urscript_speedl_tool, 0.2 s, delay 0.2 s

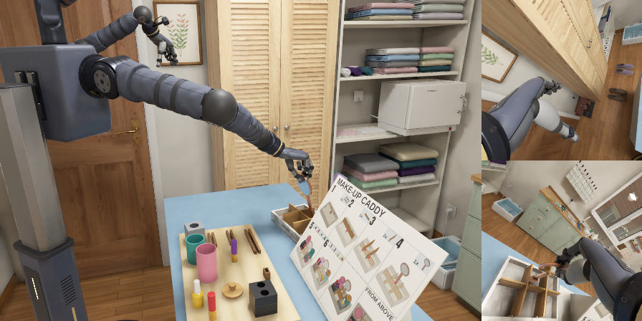R 209 441 1103, 29 95 -10, 94 -27 19, 3, tips 13 37 125, 25 53 126, 6 57 126, -10 43 56, -22 42 51. L -330 55 1554, 0 100 0, -49 0 -87, 96, tips 15 12 123, 21 -106 124, 4 -106 125, -13 -107 122, -28 -104 102. Base. Camera 632, -1 32 95, 100 3 0

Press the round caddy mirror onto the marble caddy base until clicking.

speedl(in_tool([-0.001, -0.013, 0.003, 0.00, 0.00, 0.00]), a=5) # right
rq_move(255) # right
set_thumb([0.000, 0.000, 0.000]) # right
set_index([0.000, 0.000, 0.000]) # right
set_middle([0.000, 0.000, 0.000]) # right
set_ring([0.000, 0.000, 0.000]) # right
set_little([0.000, 0.000, 0.000]) # right
speedl(in_tool([0.000, 0.000, 0.000, 0.00, 0.00, 0.00]), a=5) # left
rq_move(0) # left
set_thumb([0.000, 0.000, 0.000]) # left
set_index([0.000, 0.000, 0.000]) # left
set_middle([0.000, 0.000, 0.000]) # left
set_ring([0.000, 0.000, 0.000]) # left
set_little([0.000, 0.000, 0.000]) # left
set_base([0.000, 0.000, 0.00])
